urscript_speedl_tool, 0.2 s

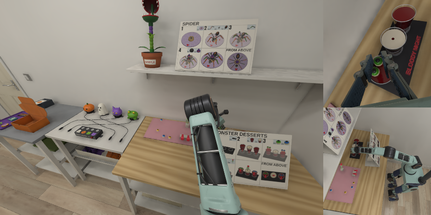R 474 576 663, 61 72 32, 41 5 -91, 23. Base. Head 5 31. Camera 697, 0 52 86, 100 0 0

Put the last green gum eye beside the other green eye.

speedl(in_tool([-0.021, 0.000, 0.031, 0.00, 0.00, 0.00]), a=5)
rq_move(221)
set_base([0.000, 0.000, 0.00])
set_head([0.00, 0.00])
